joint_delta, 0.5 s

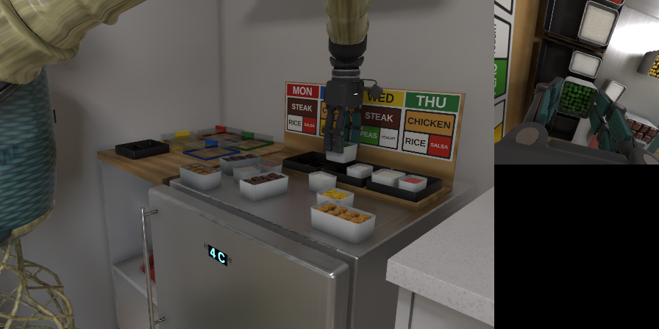R joints 125 40 43 97 -65 -66 -58, 784 -273 101, 0 0 -100, -99 -16 0, 56. Torso joints 606. Base. Camera 76 -925 315, 53 80 -27, 83 -56 -1

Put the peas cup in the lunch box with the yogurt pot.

R482494488501490527505498 B500500500
